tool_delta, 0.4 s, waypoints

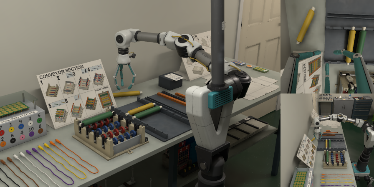R -91 896 2199, 0 100 0, 24 0 -97, 53, tips 0 -33 199, 28 16 200, -28 16 199. Base. Camera 1033, 0 39 92, 100 -1 0

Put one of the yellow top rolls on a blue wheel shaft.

R501500500500500500501t500500500i500500500m500500500 B509409498
